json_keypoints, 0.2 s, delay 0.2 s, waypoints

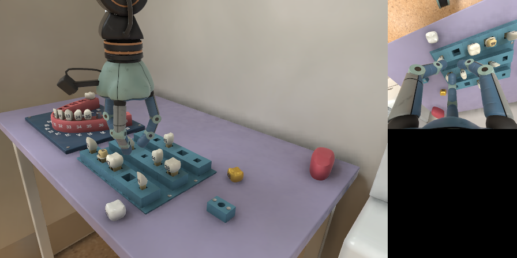R 346 -123 111, 1 1 -100, 77 64 2, 25, tips 0 -21 147, 18 10 147, -18 10 147. Base. Camera 94 -510 335, 68 62 -40, 68 -73 4
{"arm": {"points": [344.5, -124.7, 230.8, 328.6, -137.5, 110.5, 363.2, -108.7, 111.3], "thumb": [0.0, -20.7, 146.6], "index": [17.6, 9.9, 146.7], "middle": [-18.1, 10.1, 147.1]}, "base": [0.0, 0.0, 0.000]}

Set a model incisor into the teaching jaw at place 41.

{"arm": {"points": [341.7, -158.8, 186.4, 328.7, -174.6, 65.9, 362.4, -143.4, 67.0], "thumb": [0.0, -20.8, 146.3], "index": [17.4, 9.7, 146.7], "middle": [-18.5, 10.0, 146.8]}, "base": [-0.4, -0.3, 0.000]}
